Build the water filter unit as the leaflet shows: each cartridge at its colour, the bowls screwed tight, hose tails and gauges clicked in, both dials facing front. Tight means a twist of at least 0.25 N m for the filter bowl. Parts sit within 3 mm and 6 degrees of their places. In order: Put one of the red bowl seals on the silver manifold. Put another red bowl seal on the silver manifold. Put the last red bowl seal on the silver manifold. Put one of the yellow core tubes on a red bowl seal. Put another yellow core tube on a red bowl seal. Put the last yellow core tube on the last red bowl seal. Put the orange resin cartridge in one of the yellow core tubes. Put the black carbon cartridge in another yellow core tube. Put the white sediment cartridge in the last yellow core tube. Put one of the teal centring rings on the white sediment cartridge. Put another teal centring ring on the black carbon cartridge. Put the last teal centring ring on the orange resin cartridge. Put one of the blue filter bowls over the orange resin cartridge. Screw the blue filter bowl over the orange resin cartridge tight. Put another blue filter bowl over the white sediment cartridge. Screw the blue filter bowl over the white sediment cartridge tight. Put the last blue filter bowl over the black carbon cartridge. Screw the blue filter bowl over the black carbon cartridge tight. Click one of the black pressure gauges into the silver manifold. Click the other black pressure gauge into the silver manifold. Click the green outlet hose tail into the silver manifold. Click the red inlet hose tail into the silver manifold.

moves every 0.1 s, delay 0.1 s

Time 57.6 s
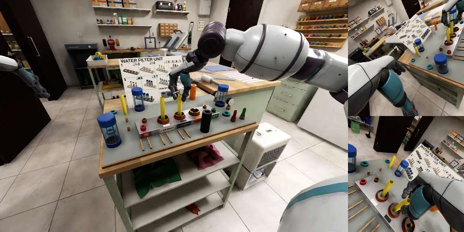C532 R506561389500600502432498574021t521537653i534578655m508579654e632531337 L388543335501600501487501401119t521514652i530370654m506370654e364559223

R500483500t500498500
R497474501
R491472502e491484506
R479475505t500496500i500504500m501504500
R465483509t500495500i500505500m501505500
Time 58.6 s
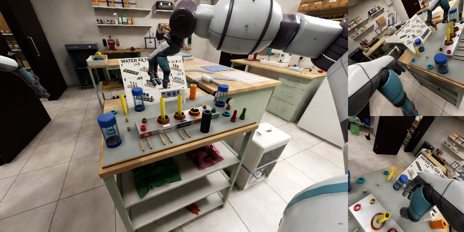C532 R477548397501600501432499574035t521530653i534586654m509586654e606503348 L388543335501600501487501401119t521514652i530370654m506370654e364559223

R446503515500500501500e449479515
R446503514e448481513
R446503514500501501500e448485511
R447504515
R448506515
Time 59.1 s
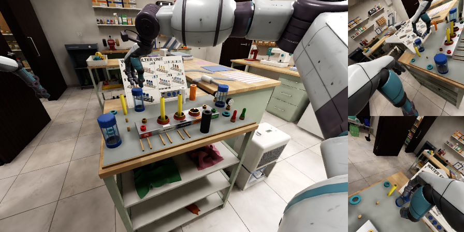C532 R452549404501600500433500574035t521530653i534586654m509586654e578494354 L388543335501600501487501401119t521514652i530370654m506370654e364559223

R454510513
R464516510
R478519507
R490520504500500501500
R498515502
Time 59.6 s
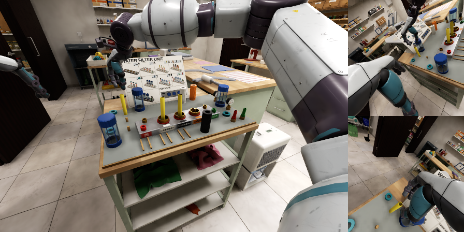C532 R433557409500600500433500574035t521530653i534586654m509586654e561494357 L388543335501600501487501401119t521514652i530370654m506370654e364559223

R501509501
R501503500
hold
R500501500
hold
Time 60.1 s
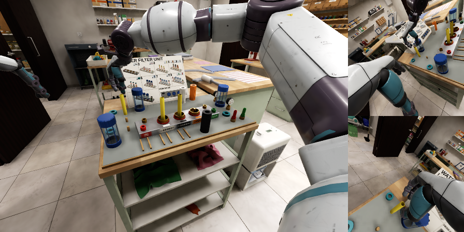C532 R433559409500600500433500574035t521530653i534586654m509586654e561495357 L388543335501600501487501401119t521514652i530370654m506370654e364559223

hold
R500500500
hold
R500503500t501503500i500497500m500497500
R501510500t501504500i500496500m500496500
R501515501i500496500m500496500
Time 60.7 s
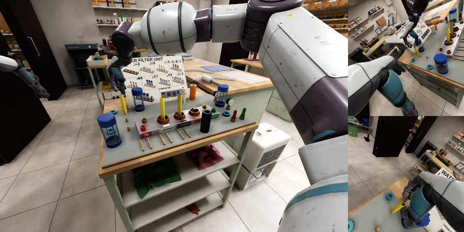C532 R433562409500600500433500574029t521533653i534583654m509583654e561495358 L388543335501600501487501401119t521514652i530370654m506370654e364559223

R501518501t500501500i499500500m499500500
R500516501t500505499i499498499m499498499
R500515500t500501500i500498500m500498500
R500509500t500502501i500497501m500497501
R500505500t500501501m500497501
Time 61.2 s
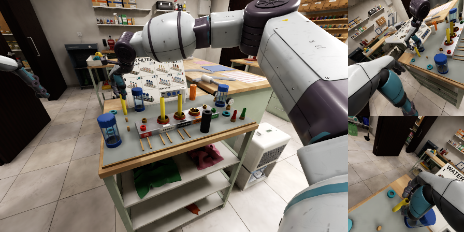C532 R433569409500600500433500574024t521536653i533580655m509580654e561498358 L388543335501600501487501401119t521514652i530370654m506370654e364559223

Rt500501500i500499500m500499500
Rt501508498i500496498m500496498
Rt500502500i500496500m500497500
Rt500502501m500496501
Rt499501501i500497501m500497501
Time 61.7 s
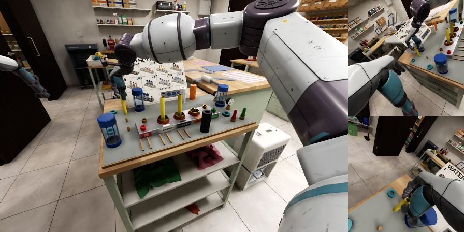C532 R433569409500600500433500574015t522540653i533576655m509575655e561498359 L388543335501600501487501401119t521514652i530370654m506370654e364559223

Rt499503500i500495500m500495500
Rt500505500i500494500m500495500
Rt500500499i500498500m500495500
Rt501505499i500498499m500499499
Rt501511497i499496498m500497498
